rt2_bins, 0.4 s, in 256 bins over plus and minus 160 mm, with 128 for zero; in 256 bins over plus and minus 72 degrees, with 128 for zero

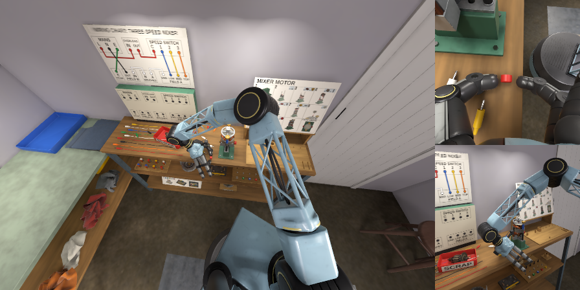R 395 530 -1, 28 -58 -76, -90 -43 0, 29, tips 0 -27 157, 30 124 157, 0 25 160, -30 125 157. Camera 14 242 807, 50 31 -81, 53 -85 0

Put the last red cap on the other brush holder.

0 128 129 130 128 128 128 220 128 132 127 128 128 128 128 124 128 128 128 128
